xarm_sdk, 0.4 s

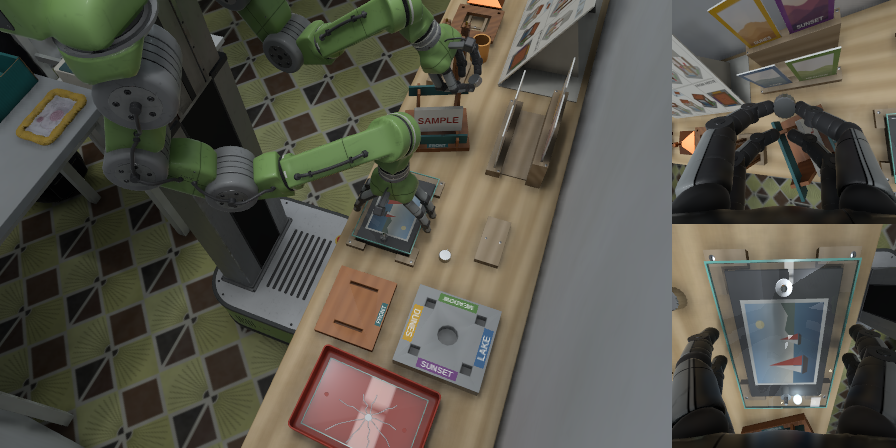R 392 -23 36, 0 0 -100, -100 0 0, 126, tips 19 -80 144, 18 79 143, -18 79 143, -18 -79 144. L 457 246 191, 50 28 -82, -10 -92 -38, 20, tips 18 18 147, 18 -18 146, -18 -12 145, -18 12 145. Base. Camera 596 -561 986, -28 42 -86, 92 39 -11
right.set_servo_cartesian([392.4, -23.2, 35.9, 179.9, 0.0, -90.0])
right.set_gripper_position(850)
right.move_thumb(18.6, -79.5, 143.7)
right.move_index(18.4, 79.4, 143.1)
right.move_middle(-18.4, 79.2, 143.2)
right.move_ring(-18.4, -79.3, 143.6)
left.set_servo_cartesian([456.6, 245.6, 190.7, -155.4, -25.4, -17.1])
left.set_gripper_position(133)
left.move_thumb(18.4, 17.9, 146.9)
left.move_index(18.4, -17.8, 146.5)
left.move_middle(-18.4, -12.3, 145.4)
left.move_ring(-18.4, 12.1, 145.4)
base.move(0.0, 0.0, 0.0)

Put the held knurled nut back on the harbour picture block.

right.set_servo_cartesian([393.4, -27.8, 62.4, 180.9, -0.3, -88.0])
right.move_thumb(18.6, -79.4, 143.7)
right.move_index(18.4, 79.5, 143.0)
right.move_middle(-18.4, 79.3, 143.1)
right.move_ring(-18.4, -79.6, 143.5)
left.set_servo_cartesian([456.4, 245.5, 191.0, -155.5, -25.5, -17.1])
left.set_gripper_position(32)
left.move_thumb(18.4, 14.0, 145.2)
left.move_index(19.4, -12.8, 145.5)
left.move_middle(-18.4, -11.0, 145.1)
left.move_ring(-18.4, 11.3, 145.0)
